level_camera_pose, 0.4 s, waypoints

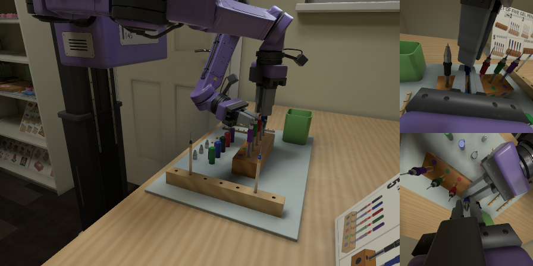R 177 194 663, 0 100 0, -34 0 94, 20. L 173 238 666, 74 21 -64, -65 0 -76, 12. Base. Camera 333, 1 37 93, 100 -2 0
R544549416500600500466500594020 L543560417574521436435500424012 B500500500

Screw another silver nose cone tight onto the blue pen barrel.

R544549416500600500468500595000 L543560416574521436435500424000
